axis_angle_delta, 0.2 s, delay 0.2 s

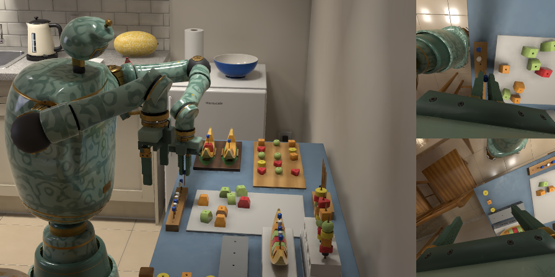R 454 -344 1130, 0 0 -100, 0 100 0, 110. L 388 107 917, 0 -1 -100, 100 -3 0, 11. Base. Camera 901 -1559 1721, -23 90 -37, 97 25 1

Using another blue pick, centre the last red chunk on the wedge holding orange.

right position: 0.0 0.0 0.0
left position: 8.8 0.5 2.5; rotation: 0.18 -0.08 0.98 2.4; gripper: 0.8
base: 0.0 0.0 0.0
